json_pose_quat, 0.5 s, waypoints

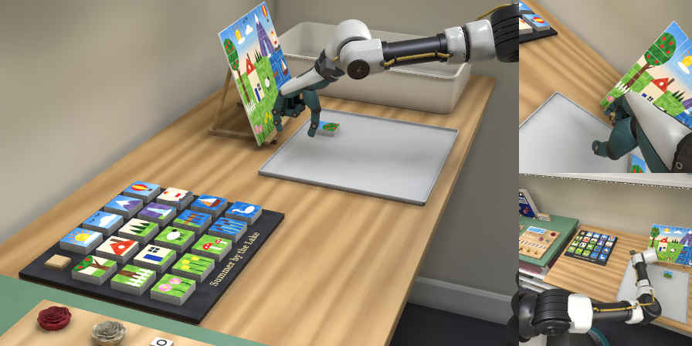R 409 -634 64, 0 0 -100, 87 -49 0, 36, tips 15 12 124, 15 82 125, 6 43 74, -10 40 66, -21 39 59. Base. Camera 733 918 686, -14 -90 -42, -99 15 3
{"arm": {"position": [0.409, -0.634, 0.064], "rotation": [0.000, -0.864, -0.503, 0.000], "gripper": 0.036, "thumb": [0.015, 0.012, 0.124], "index": [0.015, 0.082, 0.125], "middle": [0.006, 0.043, 0.074], "ring": [-0.010, 0.040, 0.066], "little": [-0.021, 0.039, 0.059]}, "base": [0.000, 0.000, 0.000]}

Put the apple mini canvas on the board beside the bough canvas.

{"arm": {"position": [0.324, -0.741, 0.053], "rotation": [0.001, -0.865, -0.503, 0.002], "little": [-0.021, 0.040, 0.059]}}
